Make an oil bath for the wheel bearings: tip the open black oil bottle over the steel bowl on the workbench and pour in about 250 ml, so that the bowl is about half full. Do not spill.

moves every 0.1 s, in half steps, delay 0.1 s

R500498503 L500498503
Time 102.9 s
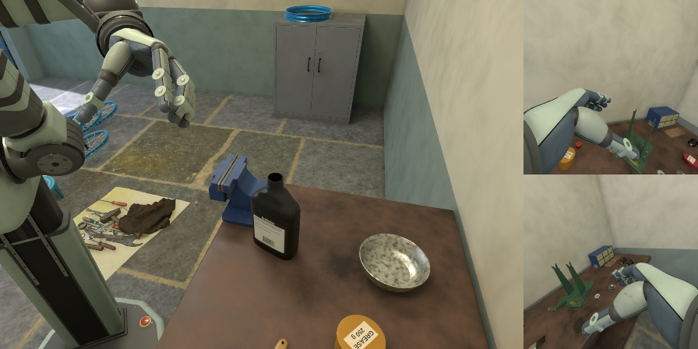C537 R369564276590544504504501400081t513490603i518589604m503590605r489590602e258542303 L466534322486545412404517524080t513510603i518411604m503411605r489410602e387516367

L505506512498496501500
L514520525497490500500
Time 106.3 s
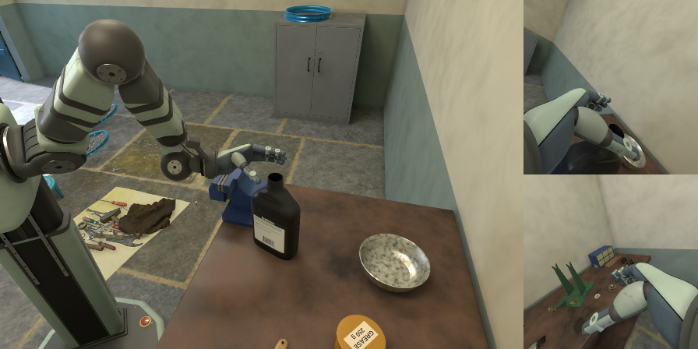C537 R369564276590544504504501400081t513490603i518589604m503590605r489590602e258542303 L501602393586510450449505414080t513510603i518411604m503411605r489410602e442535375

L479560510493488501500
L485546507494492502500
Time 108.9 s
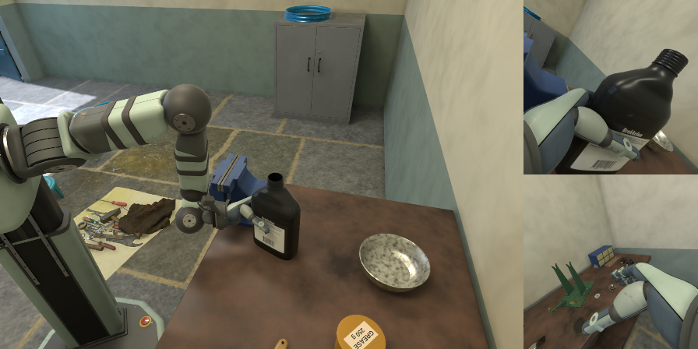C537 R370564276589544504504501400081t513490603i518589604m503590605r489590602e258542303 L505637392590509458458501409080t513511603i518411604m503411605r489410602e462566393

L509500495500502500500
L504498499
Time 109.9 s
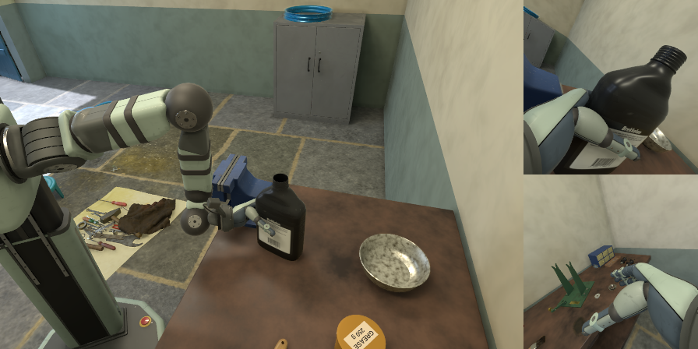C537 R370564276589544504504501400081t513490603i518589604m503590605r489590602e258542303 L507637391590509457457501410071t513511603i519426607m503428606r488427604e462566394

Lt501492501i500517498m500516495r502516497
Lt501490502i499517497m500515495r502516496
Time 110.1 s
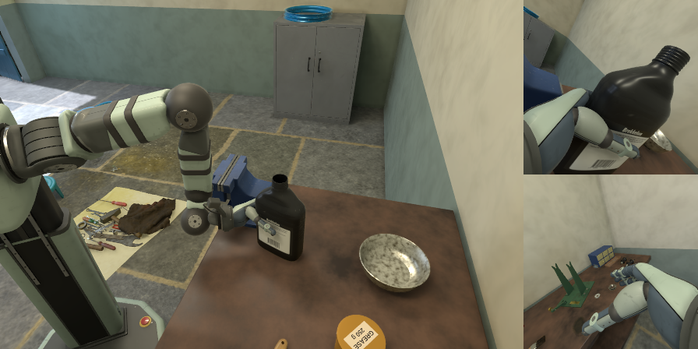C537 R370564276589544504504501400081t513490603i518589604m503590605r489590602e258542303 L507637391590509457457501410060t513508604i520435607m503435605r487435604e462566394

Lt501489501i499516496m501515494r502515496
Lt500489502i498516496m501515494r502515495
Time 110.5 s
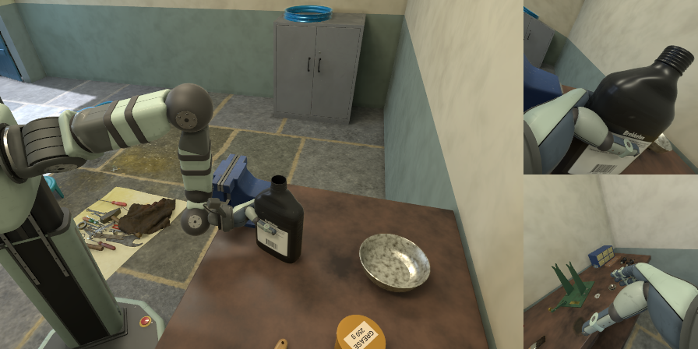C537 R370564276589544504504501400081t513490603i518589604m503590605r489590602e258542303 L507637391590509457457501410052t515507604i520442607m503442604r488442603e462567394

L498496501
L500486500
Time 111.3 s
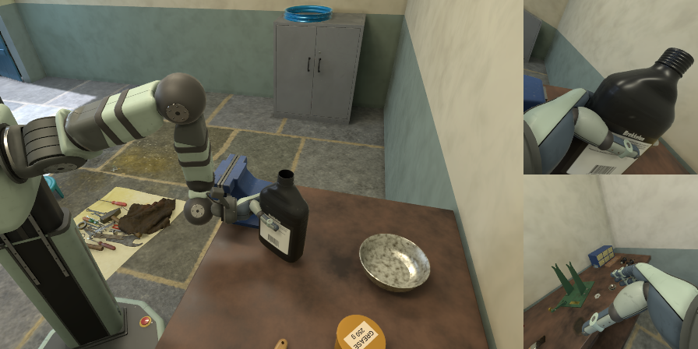C537 R370564276590544504504501400081t513490603i518589604m503590605r489590602e258542303 L511630386582510444444497417053t514509603i519443607m503442604r488443603e459559385

L538496464491532511500
L541496462489530518500
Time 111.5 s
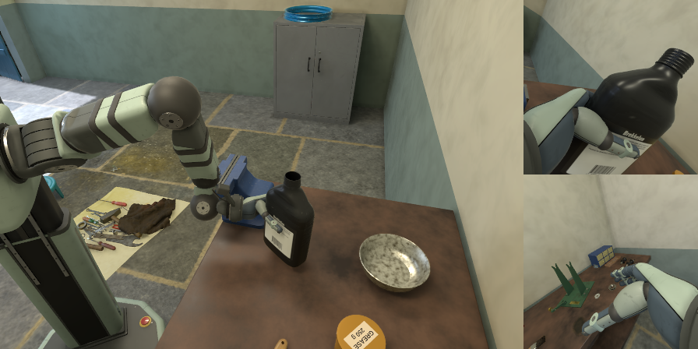C537 R370564276589544504504501400081t513490603i518589604m503590605r489590602e258542303 L514630384577510437437495422053t514509603i519443607m503442604r488443603e459559381

L541494462486526523500e491470526
L536494466482520529500
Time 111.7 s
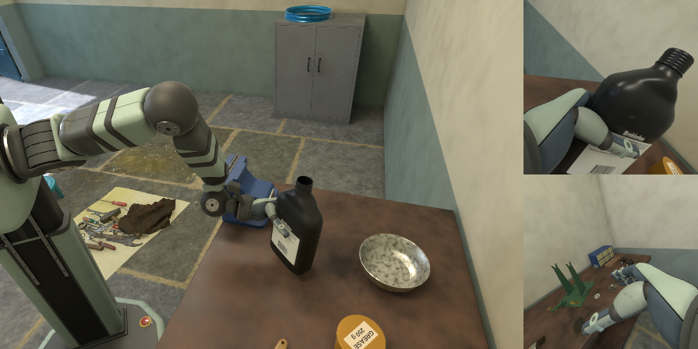C537 R370564276589545504504502400081t513490603i518589604m503590605r489590602e258542303 L518630379569512428429489430053t514509603i519443607m503442604r487442603e458559379

L532496467482514531500
L529500469484510533500
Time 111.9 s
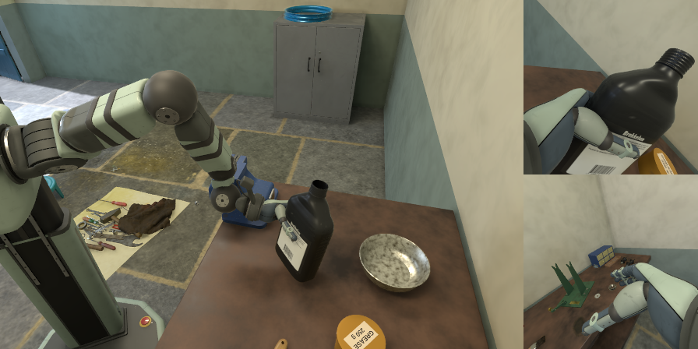C537 R370564276589544504504501400081t513490603i518589604m503590605r489590602e258542303 L523630374561513422426477437053t513509603i519443607m503442604r487442603e457555383

L528504471485508534500
L527506474485506537500
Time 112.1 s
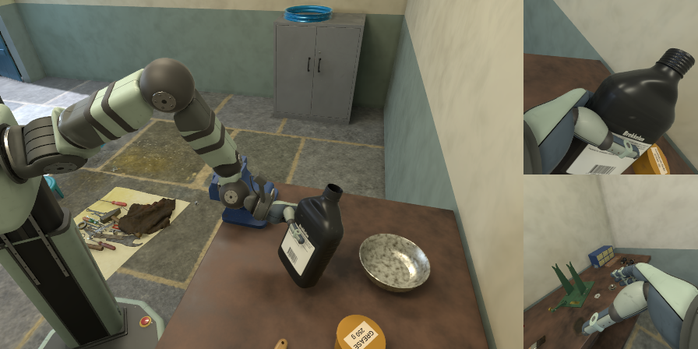C537 R370564276589544504504501400081t513490603i518589604m503590605r489590602e258542304 L526631371557515419426465442053t513509603i519443607m503442604r487442603e456552386

L526508475485504537500
L520510477485502537500
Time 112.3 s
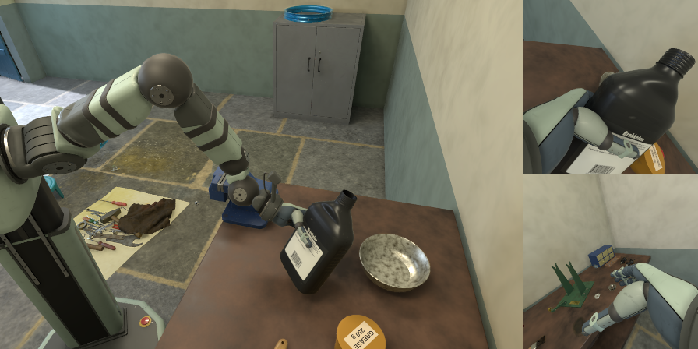C537 R370564276589544504504501400081t513490603i518589604m503590605r489590602e258542303 L529632367552518417430452446053t513509603i519443607m503442604r487442603e455550387

L518510479485502537500
L518508479485502537500
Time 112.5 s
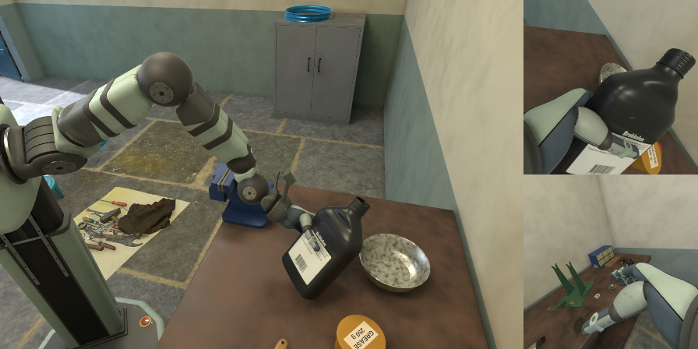C537 R370564276589544504504501400081t513490603i518589604m503590605r489590602e258542303 L532635364548520415439438451053t513509603i519443607m503442604r488442603e456551389

L520508480485502537500
L518508481483500536500
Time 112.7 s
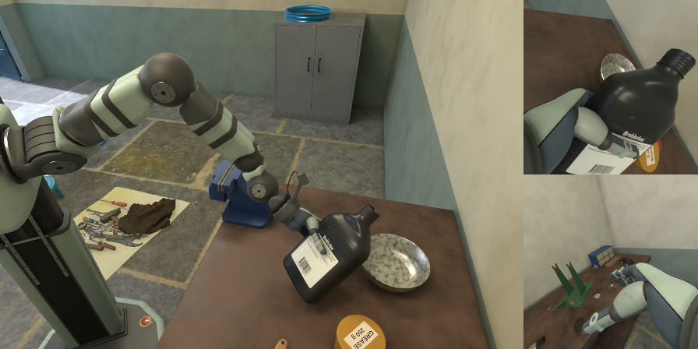C537 R370564276589544504504501400081t513490603i518589604m503590605r489590602e258542303 L534636362544522413447428455053t513509603i519443607m503442604r488442603e456552390

L517506483483500536500
L509504486486500533500
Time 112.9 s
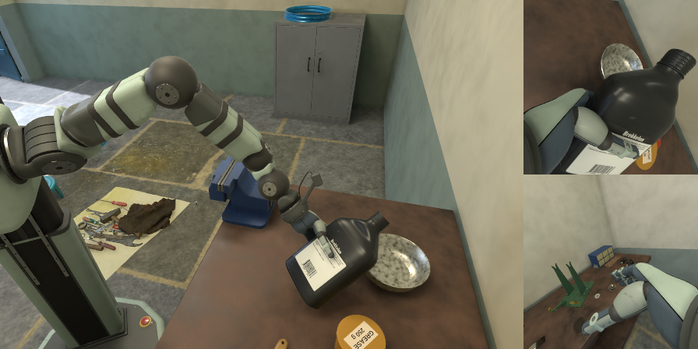C537 R370564276589544504504501400081t513490603i518589604m503590605r489590602e258542303 L536637360542522412455421458053t513509603i519443607m503442604r488442603e457553391

L504500489488500529500
L496496493490500525500
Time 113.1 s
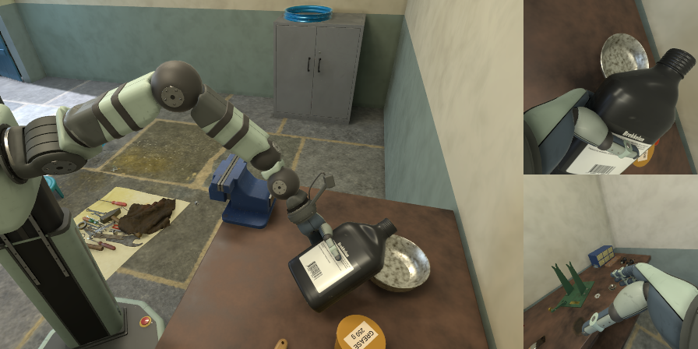C537 R370564276589544504504501400081t513490603i518589604m503590605r489590602e258542303 L538638358540523411465414462053t513509603i519443607m503442604r488442603e458556393

L492494497491500521500
L492494499493500514500
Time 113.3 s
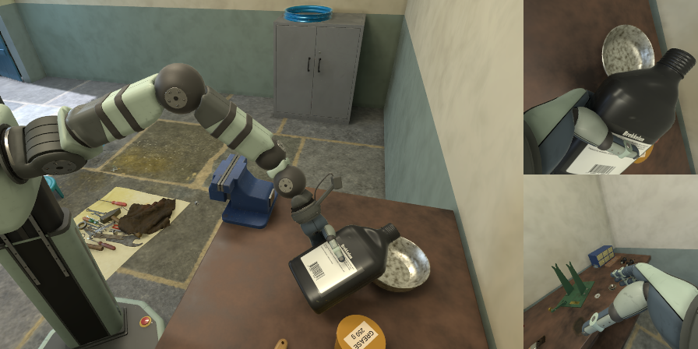C537 R370564276589544504504501400081t513490603i518589604m503590605r489590602e258542303 L537639357537523410474409466053t513509603i519443607m503442604r488442603e459557395

L493494501495500510500
hold
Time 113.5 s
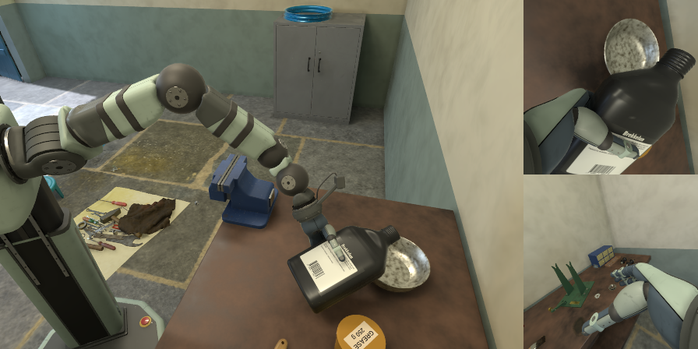C537 R370564276589544504504501400081t513490603i518589604m503590605r489590602e258542303 L537639357536523410478408468053t513509603i519443607m503442604r488442603e459558396

L496494501498500504500
L496496501
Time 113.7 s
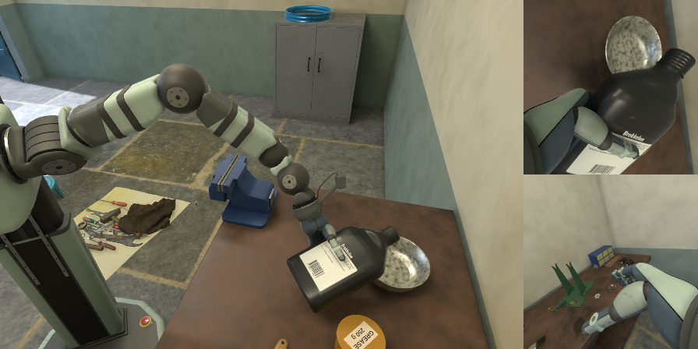C537 R370564276589544504504501400081t513490603i518589604m503590605r489590602e258542303 L537639357536523410480407468053t513509603i519443607m503442604r488442603e459558396

hold
hold
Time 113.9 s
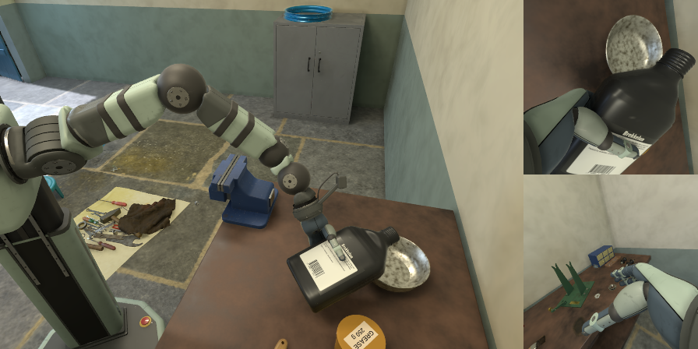C537 R370564276589544504504501400081t513490603i518589604m503590605r489590602e258542303 L537639357536523410481407469053t513509604i519443607m503442604r488442603e459558397

hold
L496494501
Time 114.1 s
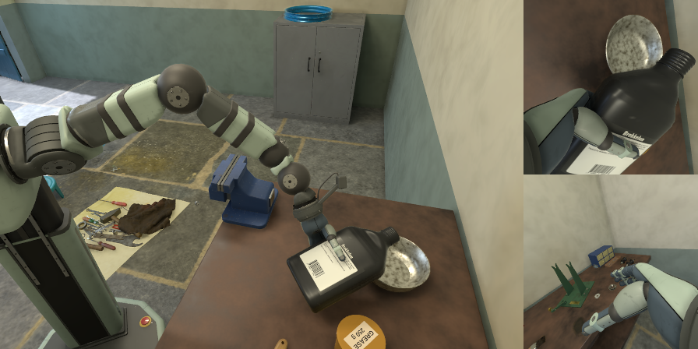C537 R370564276589544504504501400081t513490603i518589604m503590605r489590602e258542303 L537639357536523410481407469053t513509604i519443607m503442604r488442603e459558397

hold
hold
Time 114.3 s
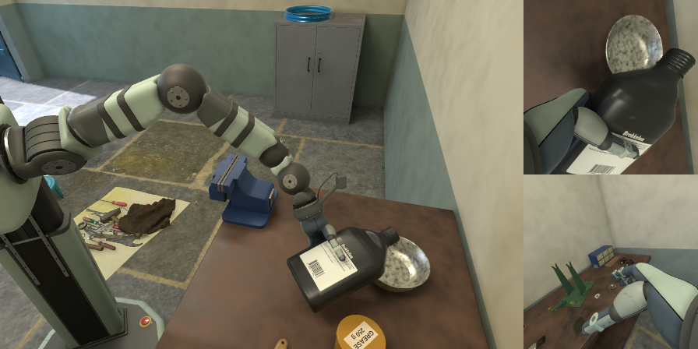C537 R370564276589544504504501400081t513490603i518589604m503590605r489590602e258542303 L537639357536523410481407469053t513509604i519443607m503442604r488442603e459558397

L494494502497496508500
L493492501493494517500
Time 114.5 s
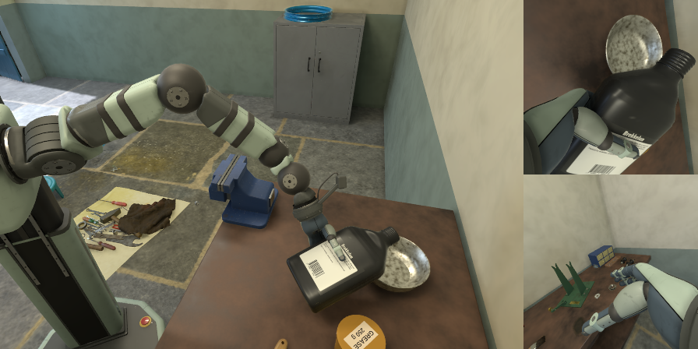C537 R370564276589544504504501400081t513490603i518589604m503590605r489590602e258542303 L537639357536523410481407469053t513509604i519443607m503442604r488442603e459558397

L493492501491494521500
L493494501491498521500
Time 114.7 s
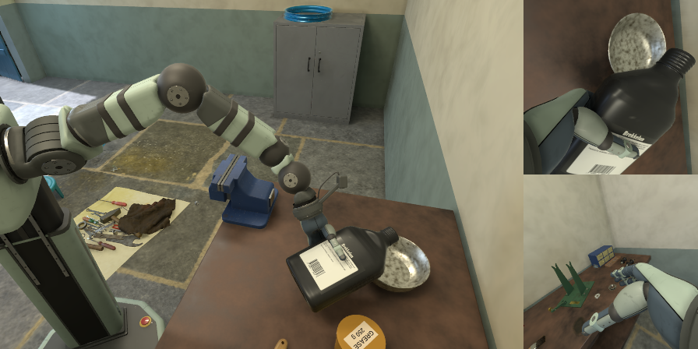C537 R370564276589544504504501400081t513490603i518589604m503590605r489590602e258542303 L536638357537523410486406470053t513509604i519443607m503442604r488442603e459558397

L493496501492500518500
L494494500493500514500
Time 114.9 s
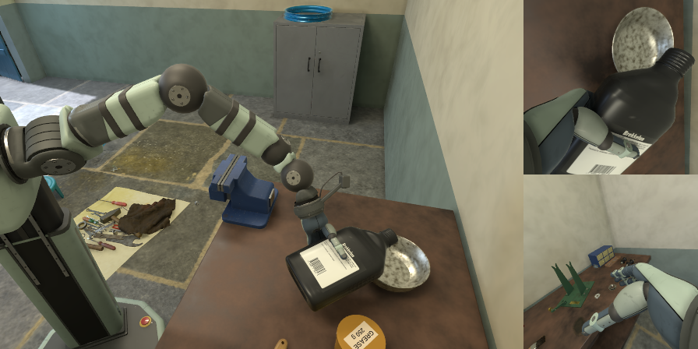C537 R370564276589544504504501400081t513490603i518589604m503590605r489590602e258542303 L536638357536523410494404473053t514509604i519443607m503442604r488442603e459559399

L496496501495500510500
L496494501497500508500
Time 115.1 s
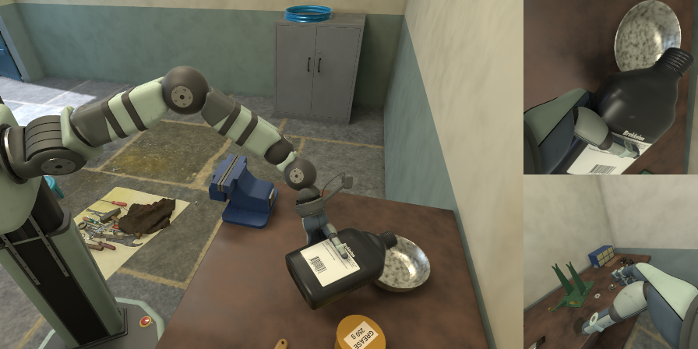C537 R370564276589544504504501400081t513490603i518589604m503590605r489590602e258542303 L536638357535523409499403475053t514509604i519443607m503442604r488442603e460561400

hold
hold
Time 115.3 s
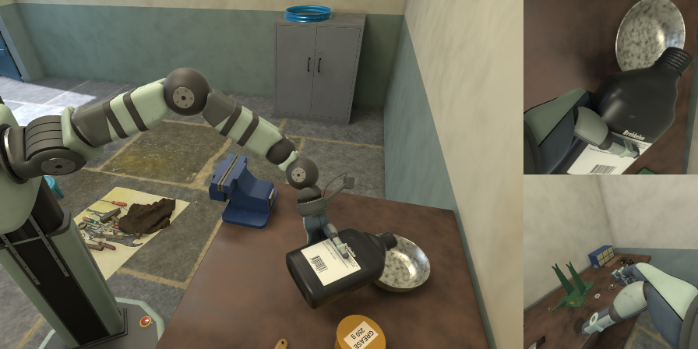C537 R370564276589544504504501400081t513490603i518589604m503590605r489590602e258542303 L536638357534523409502403476053t514508604i519443607m503442604r488442603e460562401

hold
L497494503498500501500
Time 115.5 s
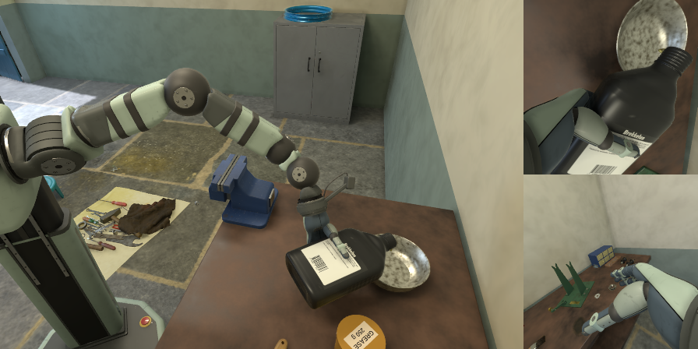C537 R370564276589544504504501400081t513490603i518589604m503590605r489590602e258542303 L535638357534523409502403476053t514508604i519443607m503442604r488442603e460562401

L497494503497500503500
L496496501497500505500
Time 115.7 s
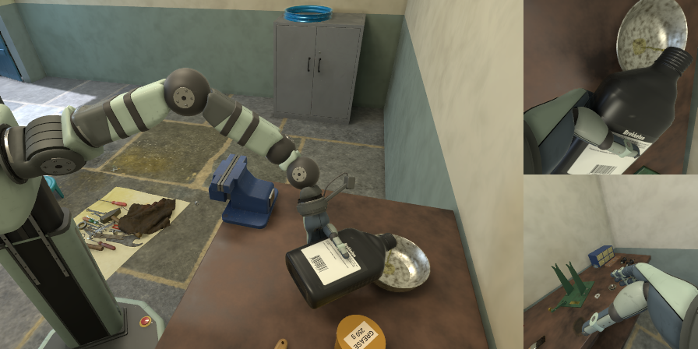C537 R370564276589544504504501400081t513490603i518589604m503590605r489590602e258542303 L535638357534523409503403476053t514508604i519443607m503442604r488442603e460562401

L496496501497500505500
hold
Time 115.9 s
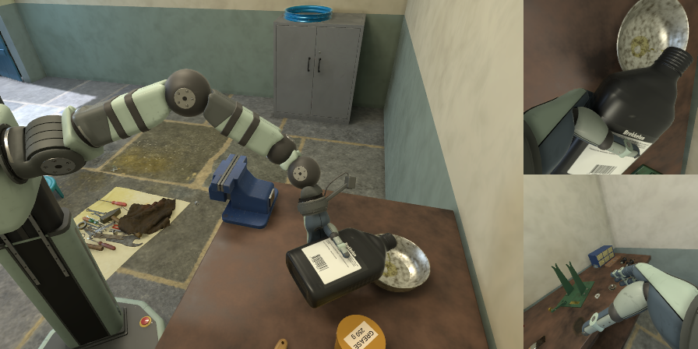C537 R370564276589544504504501400081t513490603i518589604m503590605r489590602e258542303 L535638357533523408505403478053t514508604i519443607m503442604r488442603e460563402

hold
hold
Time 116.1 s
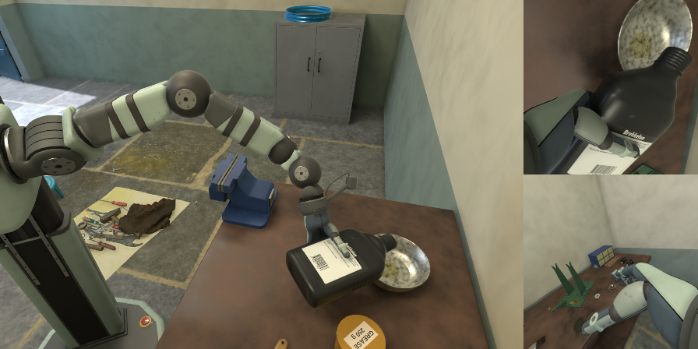C537 R370564276589544504504501400081t513490603i518589604m503590605r489590602e258542303 L536638357533523408506403478053t514508604i519443607m503442604r488442603e460563402

L496494501498500501500
L496496501500500503500
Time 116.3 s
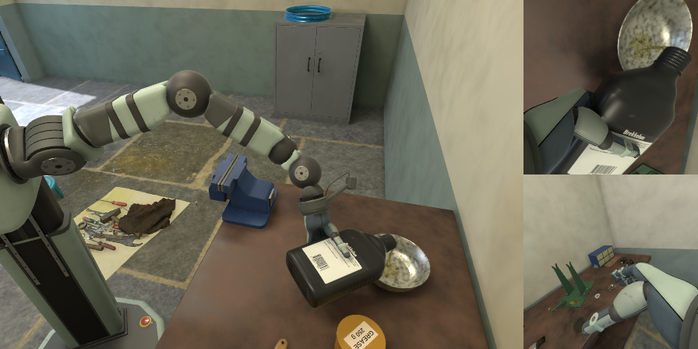C537 R370564276589544504504501400081t513490603i518589604m503590605r489590602e258542303 L536638357533523408506403478053t515508604i519443607m503442604r488442603e460563403

L496496501500500503500
L496496501500500503500
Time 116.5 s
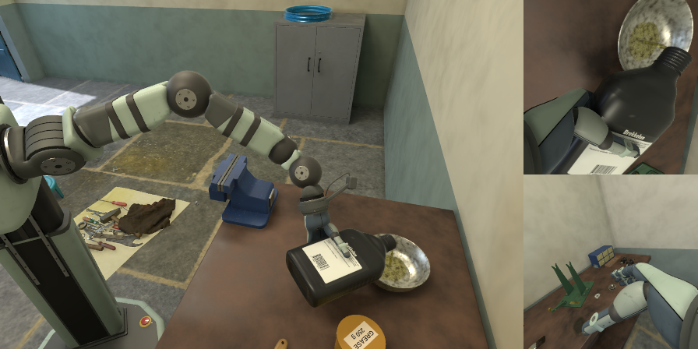C537 R370564276589544504504501400081t513490603i518589604m503590605r489590602e258542303 L535638357533523408507403478053t515508604i519443607m503442604r488442603e460564403

L497494503498500501500
L497494503
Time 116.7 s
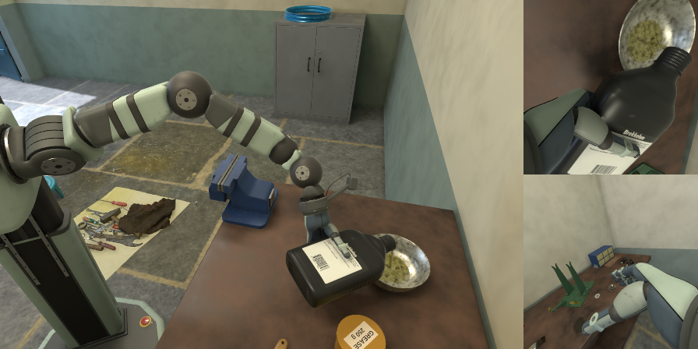C537 R370564276589544504504501400081t513490603i518589604m503590605r489590602e258542303 L535639357533523408508403478053t515508604i519443607m503442604r488442603e460564403

hold
hold
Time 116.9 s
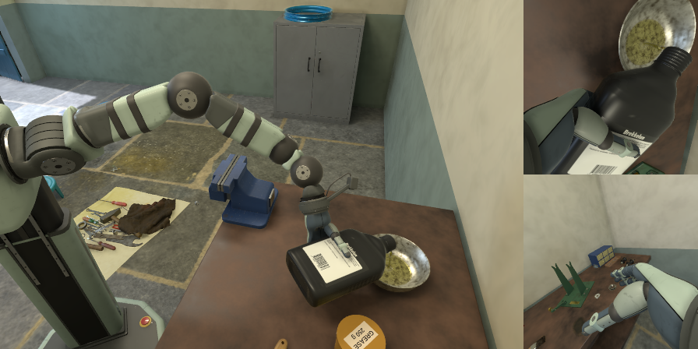C537 R370564276589544504504501400081t513490603i518589604m503590605r489590602e258542303 L536638357533523408508403479053t515508604i519443607m503442604r488442603e460564403

L496496501498500501500
hold
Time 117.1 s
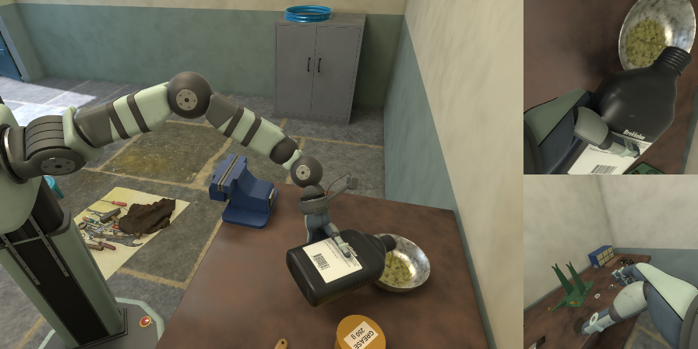C537 R370564276589544504504501400081t513490603i518589604m503590605r489590602e258542303 L536638357533523408508403479053t515508604i519443607m503442604r488443603e460564403

L496496501500500503500
L497494503500500503500
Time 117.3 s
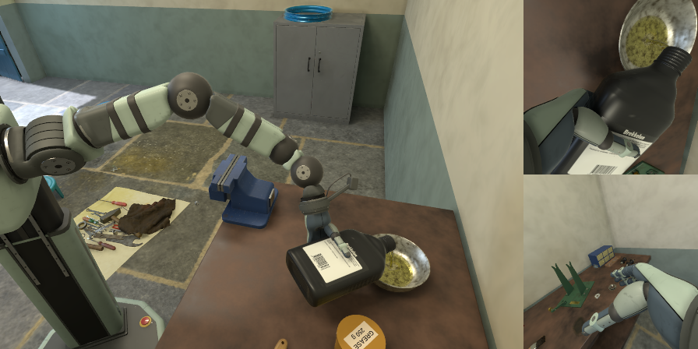C537 R370564276589544504504501400081t513490603i518589604m503590605r489590602e258542303 L535638357532523408509403479053t515508604i519443607m503442604r488443603e460565403

L497496503
L496496501498500501500
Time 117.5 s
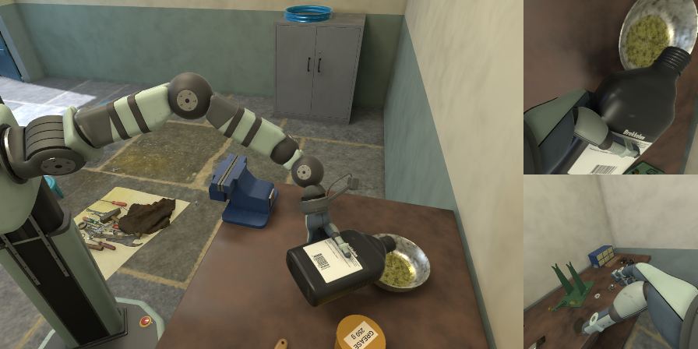C537 R370564276589544504504501400081t513490603i518589604m503590605r489590602e258542303 L536638357532523408510403479053t515508604i519443607m503442604r488443603e461565403

hold
hold
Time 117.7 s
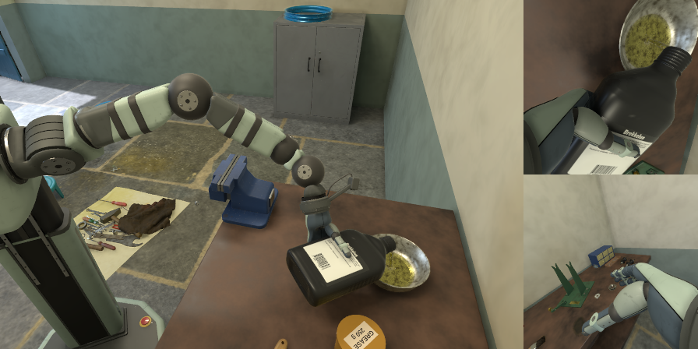C537 R370564276589544504504501400081t513490603i518589604m503590605r489590602e258542303 L535639357532523408511403479053t515508604i519443607m503442604r488443603e461565404

hold
hold
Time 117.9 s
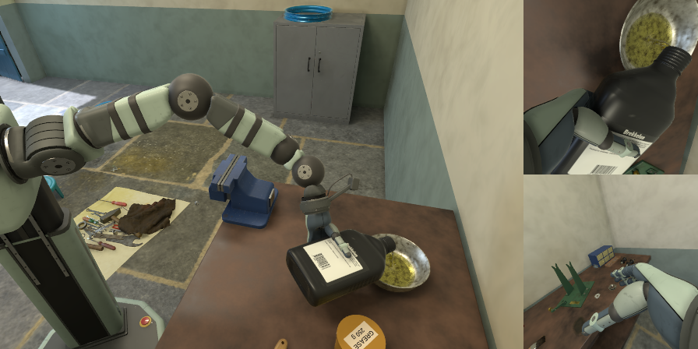C537 R370564276589544504504501400081t513490603i518589604m503590605r489590602e258542303 L535639357532523408511403480053t515508604i519443607m503442604r488443603e461565404

L497496503498500501500
hold
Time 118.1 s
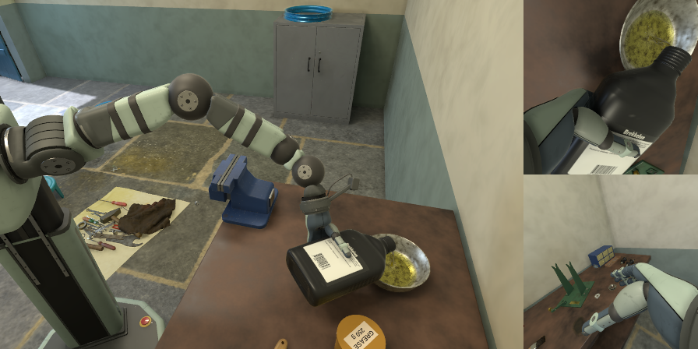C537 R370564276589544504504501400081t513490603i518589604m503590605r489590602e258542303 L535638357532523408511403480053t515508604i519443607m503442604r488443603e461565404

L497496503497500503500
L496494501
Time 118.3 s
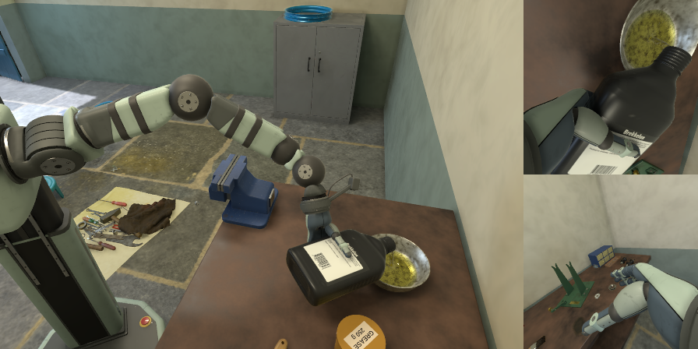C537 R370564276589544504504501400081t513490603i518589604m503590605r489590602e258542303 L536639357532523408511403480053t515508604i519443607m503442604r488443603e461566404

hold
hold
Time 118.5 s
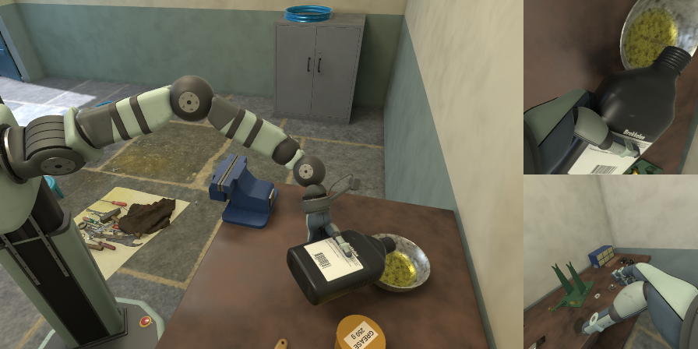C537 R370564276589544504504501400081t513490603i518589604m503590605r489590602e258542303 L536639357532522408512403481053t515508604i519443607m503442604r488443603e461566404

hold
hold
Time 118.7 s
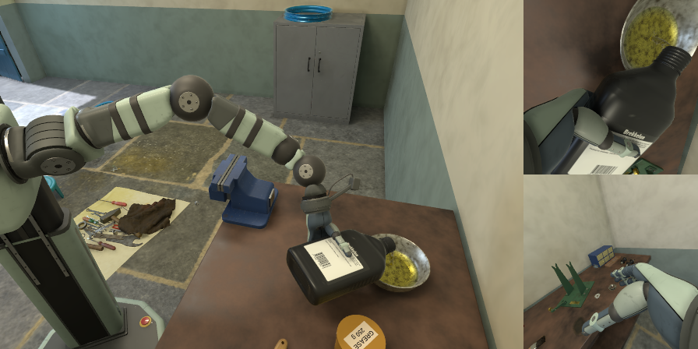C537 R370564276589544504504501400081t513490603i518589604m503590605r489590602e258542303 L536638357532522408512403481053t515508604i519443607m503442604r488443603e461566404

hold
L496496501501500502500
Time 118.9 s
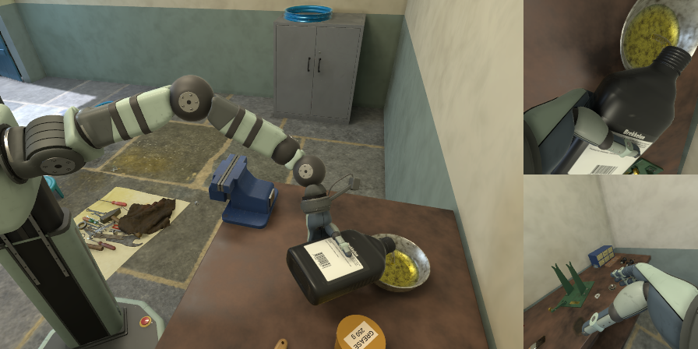C537 R370564276589544504504501400081t513490603i518589604m503590605r489590602e258542303 L536638357532522408512403481053t515508604i519443607m503442604r488443603e461566404

hold
hold
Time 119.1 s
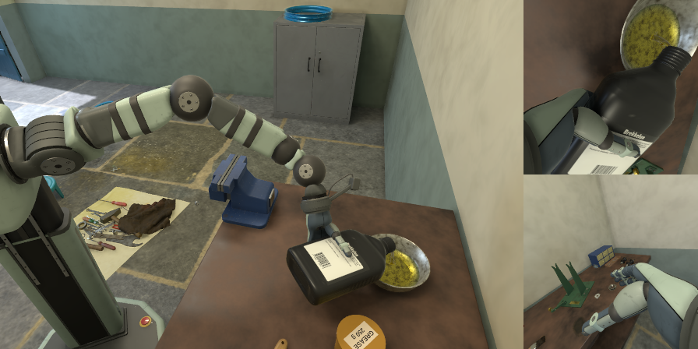C537 R370564276589544504504501400081t513490603i518589604m503590605r489590602e258542303 L535638357531523408513403481053t515508604i519443607m503442604r488443603e461566404

L497496503
hold
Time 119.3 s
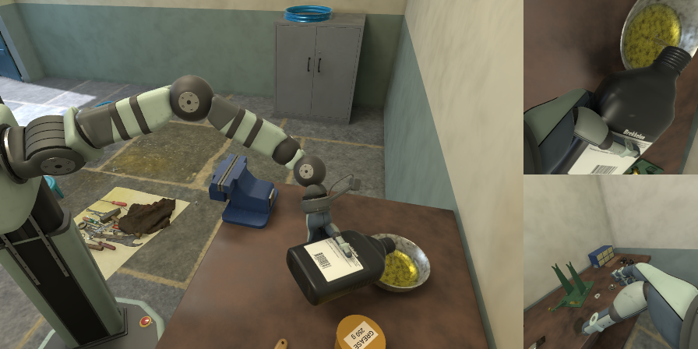C537 R370564276589544504504501400081t513490603i518589604m503590605r489590602e258542303 L535638357531523408513403480053t515508604i519443607m503442604r488443603e461566404

hold
hold
